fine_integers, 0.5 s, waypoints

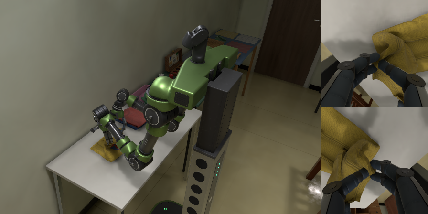R 486 -39 136, -35 0 -94, -68 -69 25, 0, tips 0 -14 143, 12 1 145, -12 -2 144. L 479 97 134, -34 0 -94, 77 -58 -28, 0, tips 0 13 143, 12 1 146, -12 -1 145. Base. Camera -407 1178 1328, 38 -74 -55, -86 -50 8
48597,-3923,13585,27194,-11711,-4829,0,0,-1365,14308,1152,79,14510,-1151,-168,14395,47907,9652,13384,-26161,-13542,4547,0,0,1263,14325,1151,83,14620,-1152,-54,14513,0,0,0

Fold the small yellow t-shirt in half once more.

52056,-3911,9102,26376,-12071,-5862,0,0,449,13446,1151,-1370,13685,-1151,-1351,13718,51008,9685,9154,-25370,-13735,5552,0,0,-561,13439,1152,1756,13677,-1151,1358,13730,-3,8,-1
